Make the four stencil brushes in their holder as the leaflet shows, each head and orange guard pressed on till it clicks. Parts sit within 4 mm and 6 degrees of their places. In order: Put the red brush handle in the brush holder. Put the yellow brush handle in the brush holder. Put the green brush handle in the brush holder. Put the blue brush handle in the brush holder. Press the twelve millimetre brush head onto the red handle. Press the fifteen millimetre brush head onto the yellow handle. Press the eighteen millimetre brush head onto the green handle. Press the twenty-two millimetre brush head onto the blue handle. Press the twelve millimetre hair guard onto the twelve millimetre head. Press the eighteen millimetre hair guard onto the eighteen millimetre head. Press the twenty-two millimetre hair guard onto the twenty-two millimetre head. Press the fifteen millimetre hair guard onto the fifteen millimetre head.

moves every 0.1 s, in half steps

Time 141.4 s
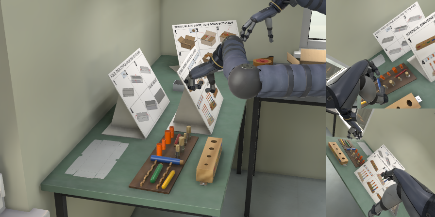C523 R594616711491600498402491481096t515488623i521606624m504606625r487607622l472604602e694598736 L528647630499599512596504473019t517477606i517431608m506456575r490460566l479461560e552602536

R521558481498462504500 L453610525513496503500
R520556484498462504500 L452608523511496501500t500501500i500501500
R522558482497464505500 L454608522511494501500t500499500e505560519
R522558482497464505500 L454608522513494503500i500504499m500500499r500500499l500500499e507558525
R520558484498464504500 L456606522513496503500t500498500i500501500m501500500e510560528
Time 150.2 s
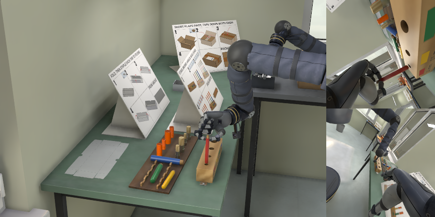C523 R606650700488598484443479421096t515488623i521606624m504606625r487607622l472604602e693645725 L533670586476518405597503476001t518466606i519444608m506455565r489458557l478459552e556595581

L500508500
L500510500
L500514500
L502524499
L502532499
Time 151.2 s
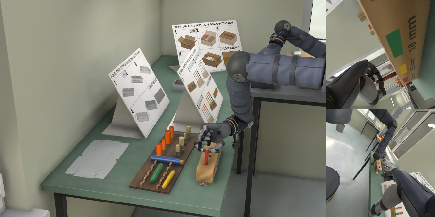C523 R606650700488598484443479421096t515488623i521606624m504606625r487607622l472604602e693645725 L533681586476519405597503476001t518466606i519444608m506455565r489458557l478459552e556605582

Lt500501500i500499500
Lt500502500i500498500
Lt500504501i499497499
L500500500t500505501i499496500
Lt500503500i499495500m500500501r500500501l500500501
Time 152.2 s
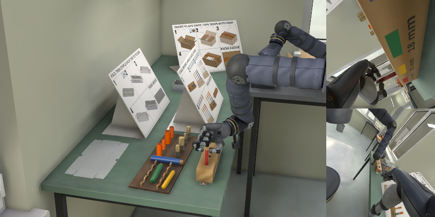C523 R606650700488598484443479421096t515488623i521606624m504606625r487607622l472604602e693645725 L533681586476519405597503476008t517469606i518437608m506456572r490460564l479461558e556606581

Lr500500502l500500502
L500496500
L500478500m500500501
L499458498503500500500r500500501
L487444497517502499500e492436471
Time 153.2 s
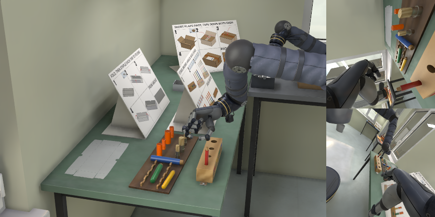C523 R606650700488598483443479421096t515488623i521606624m504606625r487607622l472604602e693645725 L522670586473556421596508473007t517469606i518437608m506456574r490460566l478461560e552590558

L449514495552508494500e498510393
L452516495551510493500i500497500e504534384
L452522492551512493500e511544380
L453528489552512494500
L461536490552512494500
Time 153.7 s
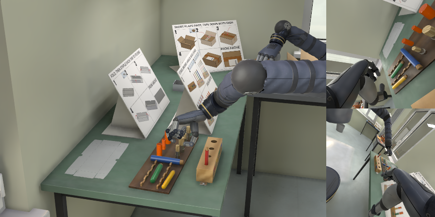C523 R606650700488598484443479421096t515488623i521606624m504606625r487607622l472604602e693644725 L508676586473587458594516471013t518473606i518433608m506456574r490460566l478461560e554597529

L472546491551514493500
L481560492541512493500
L487572493529508495500
L495568497516504497500e503538495
L500554500e498526507
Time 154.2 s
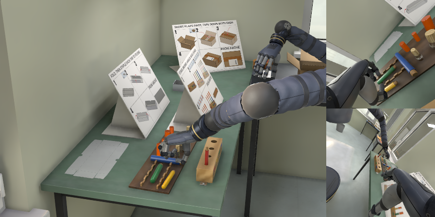C523 R606650700488598484443479421096t515488623i521606624m504606625r487607622l472604602e693644725 L503692585475596490593521469013t518473606i518433608m506456574r490460566l478461560e558607516

L501530502
hold
hold
hold
hold
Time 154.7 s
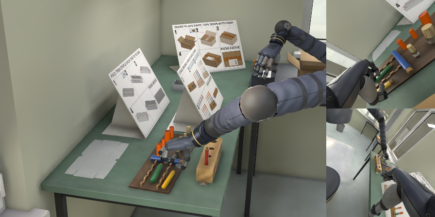C523 R606650700488598484443479421096t515488623i521606624m504606625r487607622l472604602e692645725 L503695585475596490593521469013t518473606i518433608m506456574r490460566l478461560e558609517

hold
L501516502500502500500
L503530503
L504532502
L503524500
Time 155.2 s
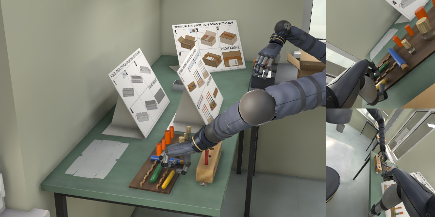C523 R606650700488598484443479421096t515488623i521606624m504606625r487607622l472604602e692645725 L504701586475596490592521468013t518473606i518433608m506456574r490460566l478461560e558613519

L504516499
L506510498
L504510499
L502510499
hold
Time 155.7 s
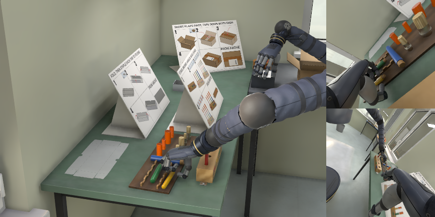C523 R606650700488598484443479421096t515488623i521606624m504606625r487607622l472604602e692645725 L505704585475596490592521468013t518473606i518433608m506456574r490460566l478461560e558615519

L500502500
Lt500496500i500504500
Lt500495500i500505500
Li500505500
Li501505500
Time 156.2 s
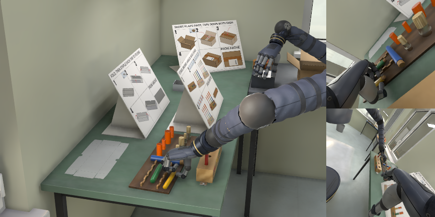C523 R606650700488598484443479421096t515488623i521606624m504606625r487607622l472604602e692645725 L505704585475596490592521468007t518469606i518437608m506456574r490460566l478461560e558615519

Li501505500
Lt500499500i501505500
Lt500498500i500501500
Lt500500499i500501499
Lt500498498i500503497m500500497r500500497l501500498
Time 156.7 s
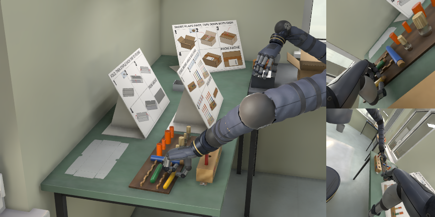C523 R606650700488598484443479421096t515488623i521606624m504606625r487607622l472604602e692645725 L505704585475596490592521468004t517468606i518441608m506456574r490460566l478461560e558615519

hold
Lt501497499i501504499m500500497r500500497l501500497
Lm500500497r500500497
Lm500500497r500500497l500500498
Lt500498499m500500497r500500497l500500498
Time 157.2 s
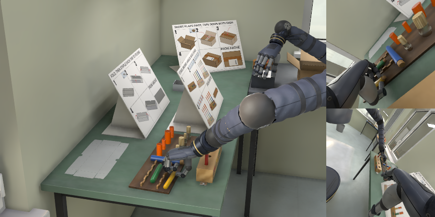C523 R606650700488598484443479421096t515488623i521606624m504606625r487607622l472604602e692645725 L505704585475596490592521468003t518467606i519442608m507456569r490460561l479460555e558615519

hold
Li500504498m500500497r500499497l500499498
L500492500
L500480500e499484498
L500470500m500499498r500499499l500499498e499478496
L502460499e501474492
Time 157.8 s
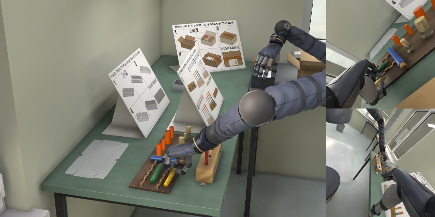C523 R606650700488598484443479421096t515488623i521606624m504606625r487607622l472604602e693644725 L505700586475596491592521468003t518467606i518442608m507456565r490459558l478459553e558612518

L502438499e505462481
L500414500e508452475
Re503498500 L501396502500500497500e511444473
L503390500505496496500e514442476
L507410502517484492500
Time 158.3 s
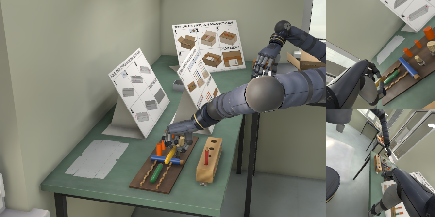C523 R606650700488598484443479421096t515488623i521606624m504606625r487607622l472604602e693644725 L505677586476597492593521469003t518467606i518442608m507455564r490458558l478459552e560599512

L510434502531472488500
L513450503540464486500
L517460505542462489500
L522466508542464494500
L526470510542464497500e512506480
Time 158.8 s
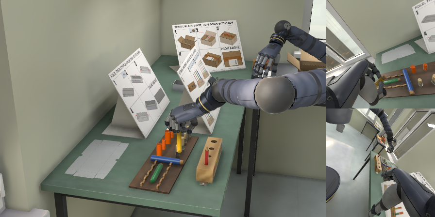C523 R606650700488598484443480421096t515488623i521606624m504606625r487607622l472604602e693644726 L510663588483596520599516506003t518467606i518442608m507455564r490458558l478459552e565599505

L530472512542464502500e508508488
L533476512542462504500
L534478514542462507500
L534480514542462510500
L535480515540462514500
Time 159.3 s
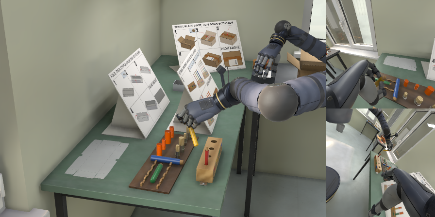C523 R606650700488598484443479421096t515488623i521606624m504606625r487607622l472604602e693644725 L518656592466581547589511545003t518467606i518442608m507455564r490458558l478459552e566603503

L535480518537462517500
L535480518536462519500e477546539
L535482518536462522500e481576546
L536484519533462525500e484596559
L533484522529464526500e493610570
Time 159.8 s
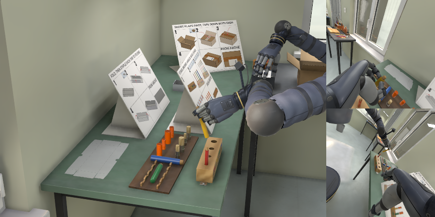C523 R606650700488598484443480421096t515488623i521606624m504606625r487607622l472604602e693644725 L526649597435554553566505575003t518467606i518442608m507455564r490458558l478459552e561619514

L526490523522474521500e519634559
L517498515514482514500e549648538
L511502504507486512500t499498498r500499499e566640531
L510502500506486511500e563610534
L510500502506486511500e550578534
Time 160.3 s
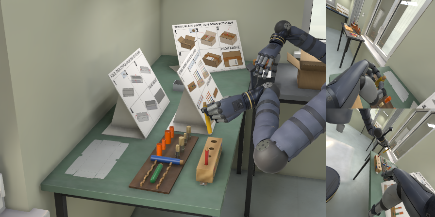C523 R606650700488598484443480421096t515488623i521606624m504606625r487607622l472604602e693644726 L531647600419538546550502586003t518467606i518442608m507455564r490458557l478459552e572653525

L511500507506488511500e540556534
L514508511509484514500e543556540
L520528515513474523500e557568554
L523554515513472526500e576572552
L517582512508484517500e590566525
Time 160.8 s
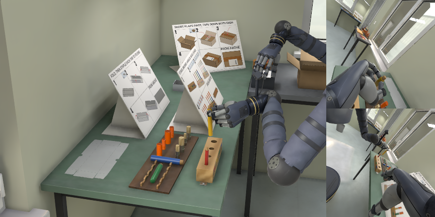C523 R606650700488598484443479421096t515488623i521606624m504606625r487607622l472604602e693644725 L534653602407520532533500595003t517467606i518441608m507455564r490458557l478459552e587671537

L508592504502494506500e591552504
L503578500e573536498
L502552499e547520498
L500526500e522510498
L500508500
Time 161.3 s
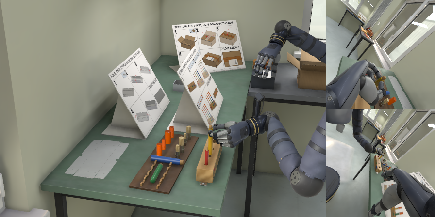C523 R606650700488598484443479421096t515488623i521606624m504606625r487607622l472604602e693644725 L536670603406517530530500595003t517467606i518441608m507455564r490458557l478459552e603679538

hold
hold
L499504498503500503500
L497508500502500506500e517506499
L499510498e524508501
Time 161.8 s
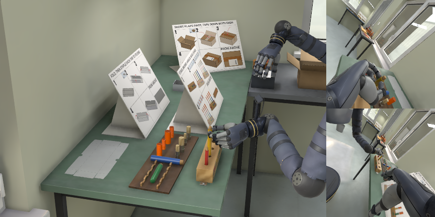C523 R606650700488598484443479421096t515488623i521606624m504606625r487607622l472604602e693644725 L535671603406515530530500595003t517467606i518441608m507455564r490458557l478459552e605680538

L500510500501500502500e523508502
L500510500e518508503
L500514500e521508504
L500522500e529510505
L502532499e538510508
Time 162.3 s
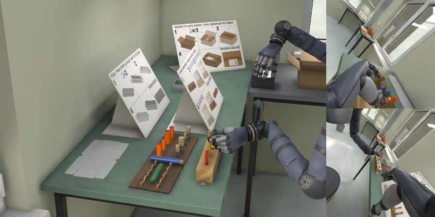C523 R606650700488598484443479421096t515488623i521606624m504606625r487607622l472604602e693644725 L535675603406514530530499595003t517467606i518441608m507455564r490458557l478459552e611682539

L502536499e538510508
L502534499e525506505
L500524500
L499512498t500498499i501503498
Lt500499500i500501500
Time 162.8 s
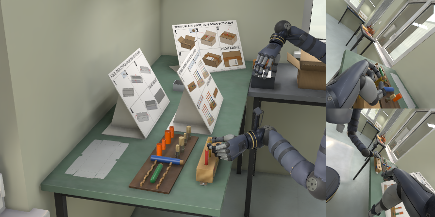C523 R606650700488598484443479421096t515488623i521606624m504606625r487607622l472604602e693644725 L535682602406514530530499595003t518467606i518441608m507455564r490458557l478459552e616683540

L500502500t500501500i500499500
Lt500503500i500498500
Lt500504500i500496500
Lt500504500
Lt500501500i499496500m500501503r500501502l500501502
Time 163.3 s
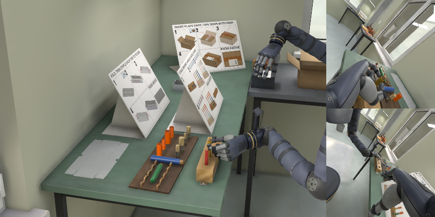C523 R606650700488598484443479421096t515488623i521606624m504606625r487607622l472604602e693644725 L535682603406514530530499595010t517471606i518437608m507455564r490458557l478459552e616683540

Lm500501506r500503504l501502503
Lm500501507r500502506l501502505
Lm500500506
Lm500500504r500501503l500500503
Lr500500502l500500503
Lr500500502l500500502
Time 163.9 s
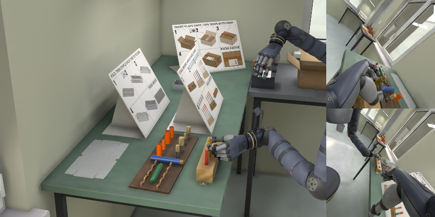C523 R606650700488598484443479421096t515488623i521606624m504606625r487607622l472604602e693644725 L535682603406514530530499595010t518470606i517435608m507456573r490461564l479461558e616683540

L500496500l500500502
L500478500r500500502
L500454500
L496428498500502497500
L491414495498506494500m500500501e476494499
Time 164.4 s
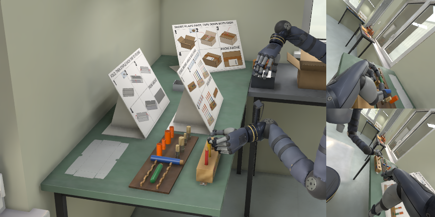C523 R606650700488598484443479421096t515488623i521606624m504606625r487607622l472604602e693644725 L535673602406515531531499595010t517470606i517435608m507456574r490460566l478461560e615683541

L476434489492516481500e465490482
L462466485486528470500e461484465
L456490484482534465500e461480455
L460504486481536464500t500504500i500496499e459474453
L462514487478536466500e457470453
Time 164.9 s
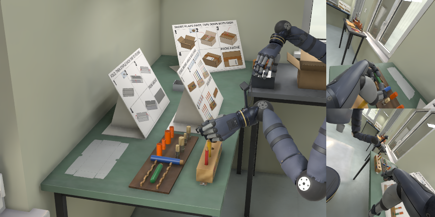C523 R606650700488598484443479421096t515488623i521606624m504606625r487607622l472604602e693644725 L526665600423543548553500585011t518471606i517434608m507457574r490460566l478461560e605679532

L463518489476534468500e454466455
L464520491474534467500
L464520491470536470500
L464522491469536471500
L464522491469534474500
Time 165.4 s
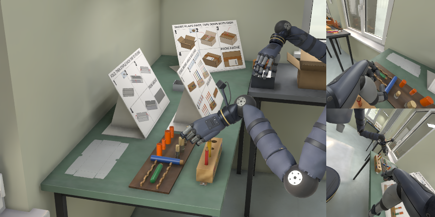C523 R606650700488598484443479421096t515488623i521606624m504606625r487607622l472604602e693644725 L518671598454571553575500566015t518474606i517431607m507456574r490460566l478461560e592669522

L465522492467534475500
L465522495465536479500
L465522495462536482500
L465522495462534485500
L465522495462534487500
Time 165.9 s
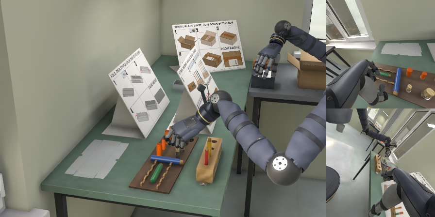C523 R606650700488598484443479421096t515488623i521606624m504606625r487607622l472604602e693644725 L509679595488594532594500535015t518474606i517431607m507456574r490460566l478461560e579659522

L466524496462534487500e457464514
L469524497460534491500
L468524495459534494500
L469524497459536497500
L470524498459536500500
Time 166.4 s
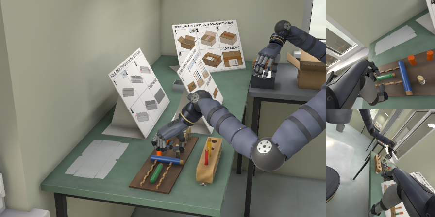C523 R606650700488598484443480421096t515488623i521606624m504606625r487607622l472604602e693644725 L501686592500600496600500503015t518474606i517431607m507456574r490460566l478461560e569650528

L470528498460534504500
L469530497461532506500
L471532495471526505500
L475532495483516504500
L483520495493508503500
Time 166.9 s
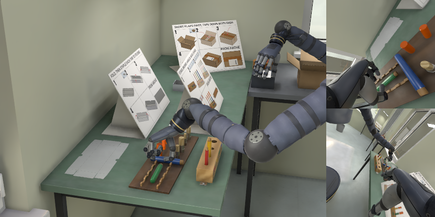C523 R606650700488598484443479421096t515488623i521606624m504606625r487607622l472604602e693644725 L492694590493594468597499477015t518474606i517431607m507456574r490460566l478461560e566648534

hold
hold
L502500499
L502504499
L500522500
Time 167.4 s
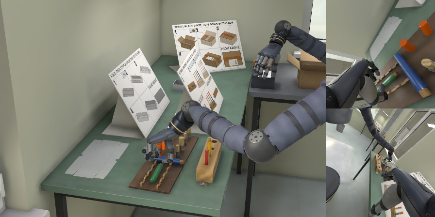C523 R606650700488598484443479421096t515488623i521606624m504606625r487607622l472604602e693644725 L492695590491594467597500476015t518474606i517431607m507456574r490460566l478461560e566648534

L501538502
L503542500
L502534499
L502520499
L500506500
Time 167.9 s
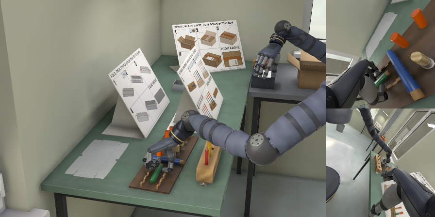C523 R606650700488598484443479421096t515488623i521606624m504606625r487607622l472604602e693644725 L492703590491594467597500476015t518474606i517431607m507456574r490460566l478461560e568651535

hold
L500502500499500498500t500496500i500503501
Lt500495500i500504501
hold
Li501505500
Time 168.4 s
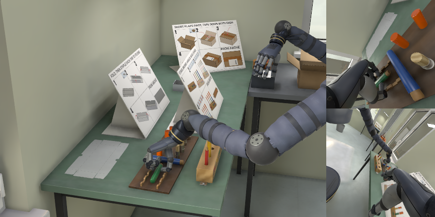C523 R606650700488598484443479421096t515488623i521606624m504606625r487607622l472604602e693644725 L492703590492594467597500476009t518470606i517434608m507456574r490460566l478461560e567651535

Li501505500
Lt500499500i501505500
Lt500498500i500505500
Lt500497500i499500500
Lt500500499i500501499m500500499r500499499
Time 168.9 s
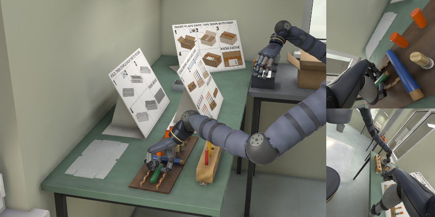C523 R606650700488598484443479421096t515488623i521606624m504606625r487607622l472604602e693644725 L492704590492594467597500476006t517468607i518439608m507456574r490460566l478461560e567651535

Lt501498498i501503498m500500497r500500497l500500497
Li501504498l501500497
Lt500497499i500504499m500500497r500500497
Lm500500497r500500497l501499498
Li501505498m500500497l500500498
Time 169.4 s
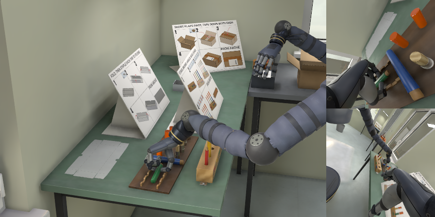C523 R606650700488598484443479421096t515488623i521606624m504606625r487607622l472604602e693644725 L492704590492594467597500476005t518468606i518439608m507456570r491460562l479460556e567651535

Lm500500497r500500497l500500498
L500498500m500500497r500500497l500500498
L500490500
L500480500m500500497r499499498l500499498
L500470500502498499500e492486493
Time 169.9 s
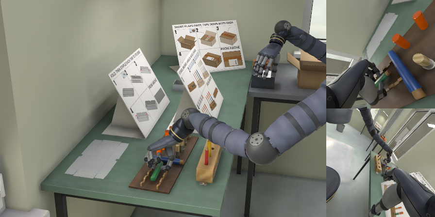C523 R606650700488598484443479421096t515488623i521606624m504606625r487607622l472604602e693644725 L492701590492594467597500476005t518468606i518440608m507456566r490460558l479460553e567651535

L504462502504496499500e492484491
L510454502514484499500m500499499r500498499l500499499
L515450506527472496500
L518454506535464495500
L521462506539462497500
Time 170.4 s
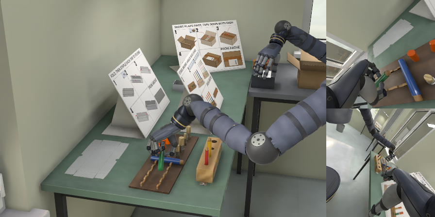C523 R606650700488598484443479421096t515488623i521606624m504606625r487607622l472604602e693644725 L495690592499599483600500495006t518468606i518440608m507455564r490458557l478459552e567649532

L523466507540460501500
L526466507539460504500
L528468509539460507500
L530472509538460508500e524524485
L533474512537462511500
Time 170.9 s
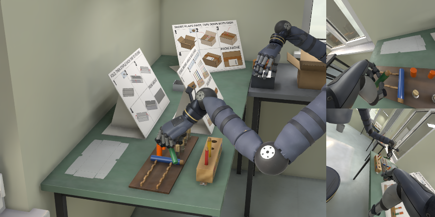C523 R606650700488598484443479421096t515488623i521606624m504606625r487607622l472604602e693644725 L503680596491597523594500535006t518468606i518440608m507455564r490458557l478459552e573655528

L533474512535462515500
L534476514535460518500
L535476515535460521500
L535476515532460523500
L537478517530460525500
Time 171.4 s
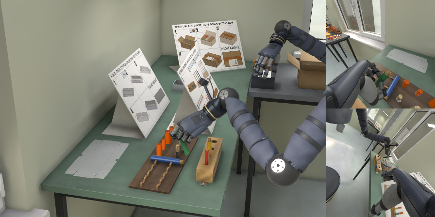C523 R606650700488598484443479421096t515488623i521606624m504606625r487607622l472604602e693644725 L511673600461581543574500567006t518468606i518440608m507455564r490458557l478459552e582665530

L535478518528460529500
L535478518525460531500e530532537
L536478519522460531500e527528543
L535478521521460532500e527526550
L536478522519460536500e540530565
